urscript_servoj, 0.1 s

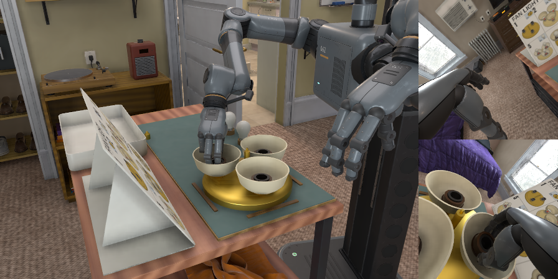R joints 99 33 -96 102 78 -30 31, 513 180 80, 2 5 -100, 35 93 6, 44, tips 16 17 123, 26 78 124, 6 77 124, -13 41 58. L joints -23 67 64 121 75 -101 21, 351 572 277, 0 0 -100, -94 -35 1, 96, tips 17 13 122, 29 -106 123, 6 -107 125, -18 -107 121. Torso joints 575. Camera 630 1012 518, -11 -90 -41, -99 13 -3
servoj([1.7236, 0.5704, -1.6760, 1.7781, 1.3601, -0.5271, 0.5358]) # right
rq_move(139) # right
set_thumb([0.016, 0.017, 0.123]) # right
set_index([0.026, 0.078, 0.124]) # right
set_middle([0.006, 0.077, 0.124]) # right
set_ring([-0.013, 0.041, 0.058]) # right
servoj([-0.4094, 1.1700, 1.1237, 2.1090, 1.3040, -1.7581, 0.3625]) # left
rq_move(0) # left
set_thumb([0.017, 0.013, 0.122]) # left
set_index([0.029, -0.106, 0.123]) # left
set_middle([0.006, -0.107, 0.125]) # left
set_ring([-0.018, -0.107, 0.121]) # left
set_torso([0.575])

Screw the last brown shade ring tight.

servoj([1.6823, 0.5554, -1.6601, 1.8390, 0.9940, -0.7250, 1.0941]) # right
rq_move(178) # right
set_thumb([0.018, 0.036, 0.120]) # right
set_index([0.025, 0.066, 0.123]) # right
set_middle([0.006, 0.067, 0.122]) # right
set_ring([-0.013, 0.042, 0.057]) # right
servoj([-0.4084, 1.1708, 1.1270, 2.1087, 1.3055, -1.7606, 0.3622]) # left
